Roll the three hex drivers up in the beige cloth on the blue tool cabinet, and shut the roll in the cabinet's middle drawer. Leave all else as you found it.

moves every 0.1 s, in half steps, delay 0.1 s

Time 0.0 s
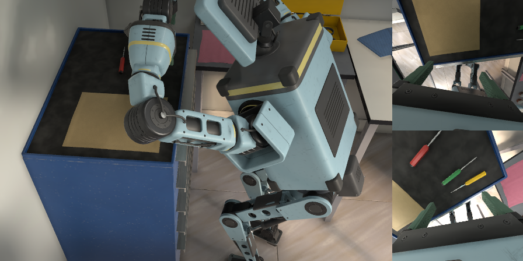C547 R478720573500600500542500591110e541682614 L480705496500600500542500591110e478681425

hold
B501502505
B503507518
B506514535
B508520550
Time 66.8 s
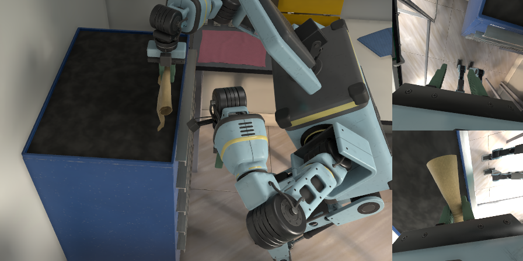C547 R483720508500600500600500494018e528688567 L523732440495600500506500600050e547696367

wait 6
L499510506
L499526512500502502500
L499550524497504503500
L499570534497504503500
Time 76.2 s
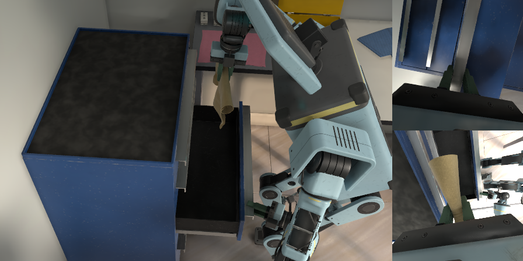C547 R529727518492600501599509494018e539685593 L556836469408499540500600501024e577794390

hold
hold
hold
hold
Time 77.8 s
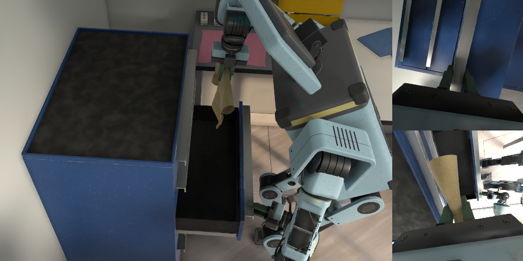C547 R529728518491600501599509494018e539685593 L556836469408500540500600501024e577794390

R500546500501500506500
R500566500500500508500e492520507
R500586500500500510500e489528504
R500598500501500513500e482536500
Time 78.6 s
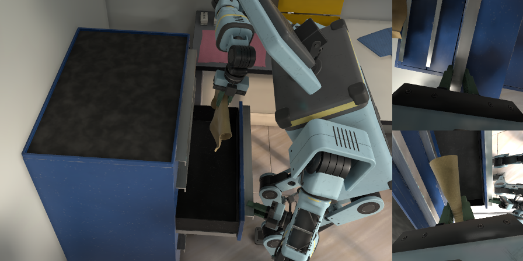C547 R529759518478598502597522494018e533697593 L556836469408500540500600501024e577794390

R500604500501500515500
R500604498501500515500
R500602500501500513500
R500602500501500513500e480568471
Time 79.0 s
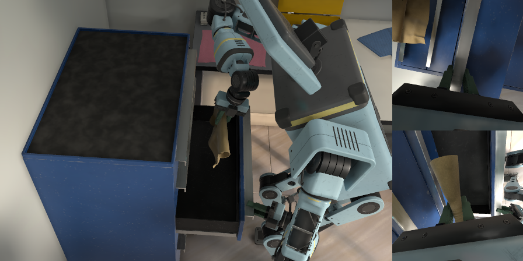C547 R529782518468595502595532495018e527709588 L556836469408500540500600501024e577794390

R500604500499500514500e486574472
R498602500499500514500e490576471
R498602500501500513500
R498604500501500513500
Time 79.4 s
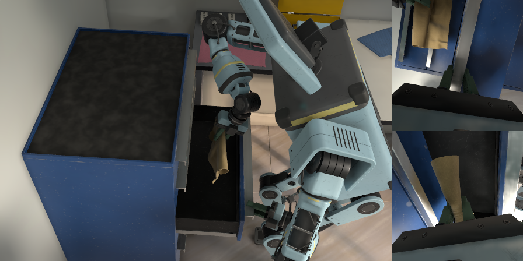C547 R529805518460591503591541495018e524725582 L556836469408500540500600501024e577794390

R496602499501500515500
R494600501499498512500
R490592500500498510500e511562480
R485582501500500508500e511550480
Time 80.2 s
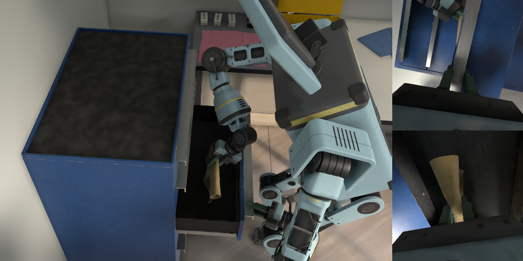C547 R524842518448585504585553496018e527752574 L556836469408500540500600501024e577794389

R467538501
R467540501
R467540501
R469538503
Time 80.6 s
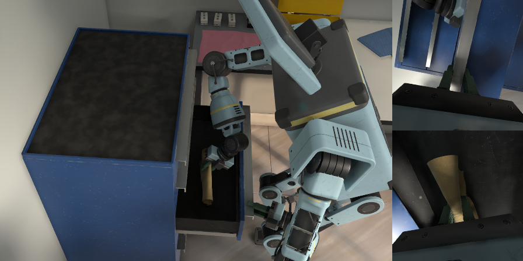C547 R517852519447585504585553496018e528756573 L556836469408500540500600501024e577794389

R471534502
R477530501
R484520500e501506488
R489512502
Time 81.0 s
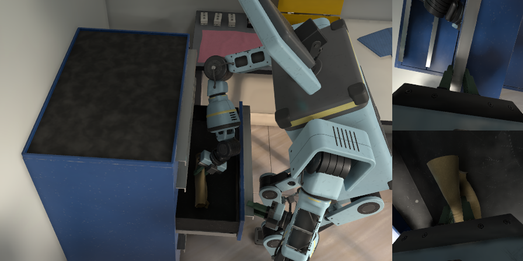C547 R511859519447585504585553496018e529759572 L556836469408500540500600501024e577794389

hold
R500502500500500500510
R498498500500500500506
R496496499500500500514
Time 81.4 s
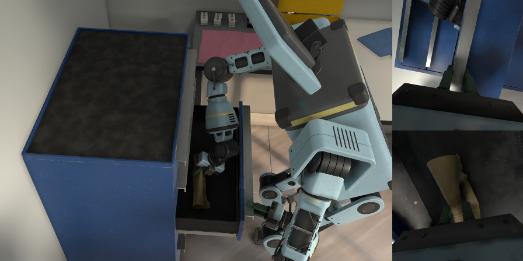C547 R510861519447585504585553496022e529759571 L556836469408500540500600501024e577794389

R492494500
R492494500
R494496501
hold
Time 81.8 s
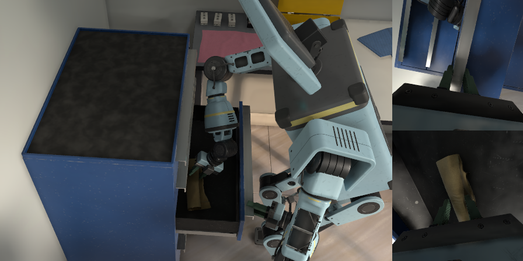C547 R508860519447585504585553496036e529758571 L556836469408500540500600501024e577794389

hold
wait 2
R504494499
R508486500
R513476499
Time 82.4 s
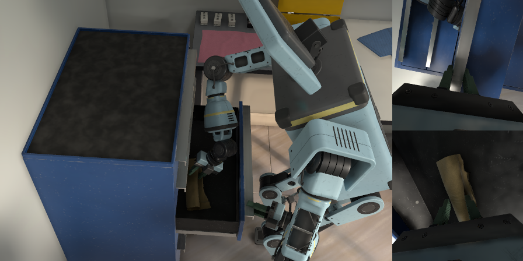C547 R508860519447585503585553496036e529758571 L556836469408500540500600501024e577794389

R521466498
R525460499
R527458500
R529456498e493476505
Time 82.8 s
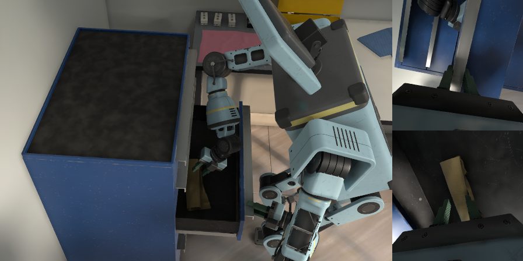C547 R512853519447585503585553496036e528755574 L556836469408500540500600501024e577794389

R533450501e491472504
R541440507
R550432513
R554426516
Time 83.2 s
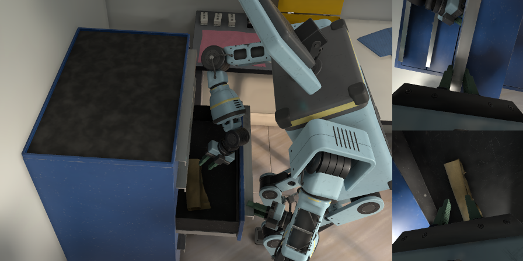C547 R520842520447585503585553496036e526749576 L556836469408500540500600501024e577794390

R556424516
R556426516e496472509
R552432515e495474503
R538450512
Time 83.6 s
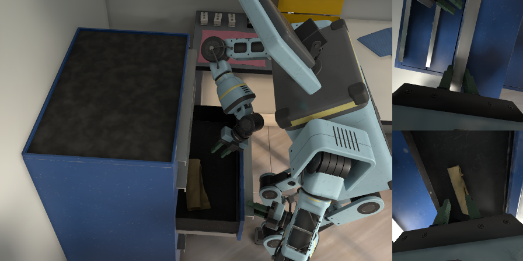C547 R530828523447585503585553496036e526743580 L556836469408500540500600501024e577794389

R523468507
R511486505
R504496501
hold
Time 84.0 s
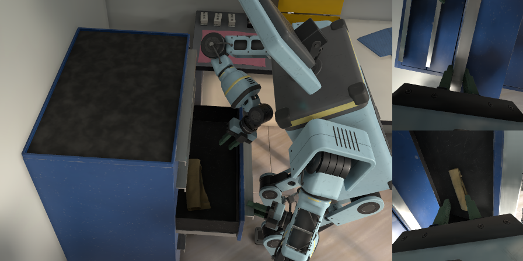C547 R537818525447585503585553496036e525740581 L556836469408500540500600501024e577794389

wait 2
L492502498
L480502500
L452502502
L428502503
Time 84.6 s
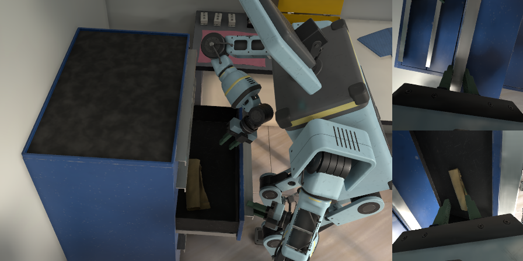C547 R538818525447585504585553496036e525740581 L556836469408500540500600501024e576794389

L405504504e455484498
L396504506e449482501
L390504505e450482503
L392504505e456484507
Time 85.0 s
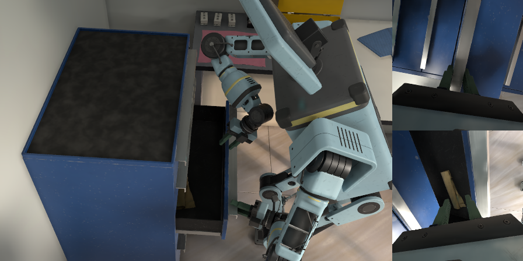C547 R537818525447585504585553496036e525740581 L539836470409500540501600501024e568791389

L392504505e457484509
L394504506e459486511
L399504504e460488514
L405504504e464488517
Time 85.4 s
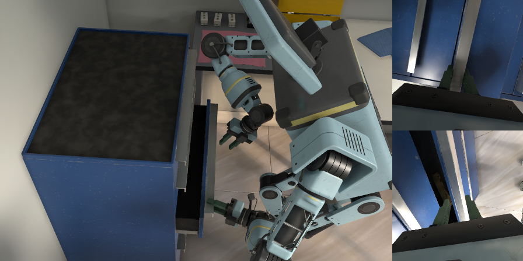C547 R537818525447585504585553496036e525740581 L517836472409500541501600501024e559787390

L421504503e470490516
L438504503
L455504500
L467504501
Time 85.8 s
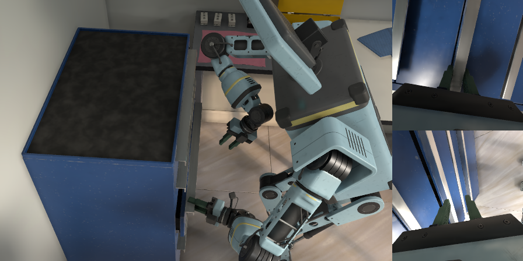C547 R537818525447585504585553496036e525740581 L501837473409500541501600501024e553785392

L473504500
L480504500
L494504499
L500504498
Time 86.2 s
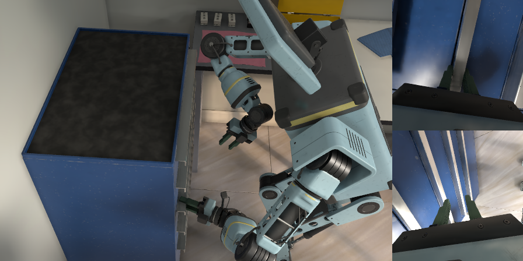C547 R537818525447585504585553496036e525740581 L494837473409500541500600501024e551784394

hold
hold
L500500500500500500500
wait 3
L500500500500500500522
L500502500
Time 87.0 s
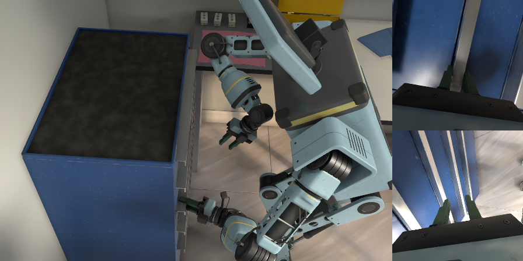C547 R537818525447585504585553496036e525740581 L494837473409500541500600501024e551784394

L500504498498498502500
hold
hold
hold
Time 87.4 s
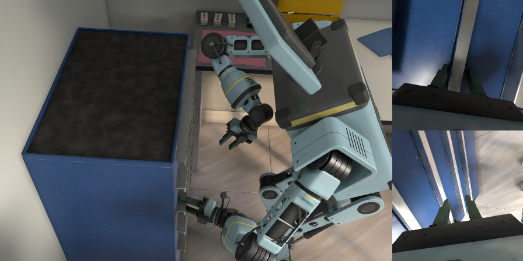C547 R537818525447585504585553496036e525740581 L494837473408500540500600500046e551785394

L502500500
L511500496
L523500491
L536500483
L550500476
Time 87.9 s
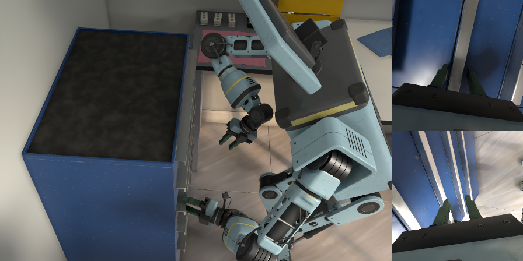C547 R537818525447585504585553496036e525740581 L497837472408500540500600500046e552785393

L559500474
L559500474e522498476
L545500479e514496483
L532500486
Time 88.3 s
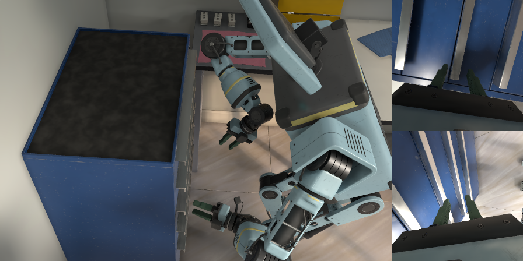C547 R537818525447585504585553496036e525740581 L508837467408500540500600500046e557785388

L518500494
hold
hold
hold
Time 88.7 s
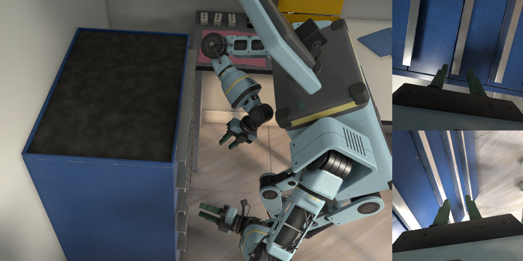C547 R537818525447585504585553496036e525740581 L513837465408500540500600500046e559784386

hold
hold
hold
hold
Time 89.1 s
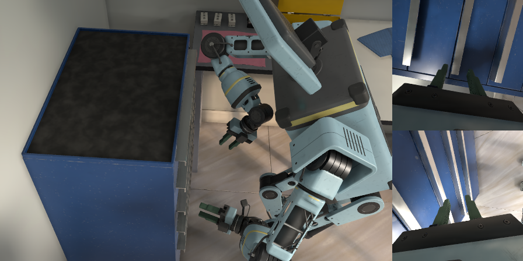C547 R537818525447585504585553496036e525740581 L513837465408500540500600500046e559784386

hold
hold
hold
hold
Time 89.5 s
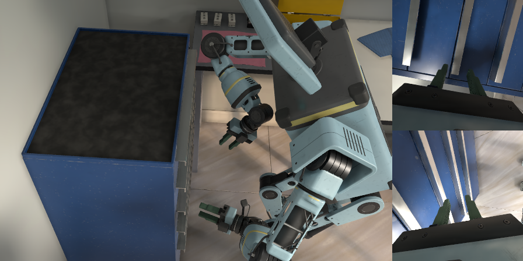C547 R537818525447585504585553496036e525740581 L513837465408500540500600500046e559784386

done
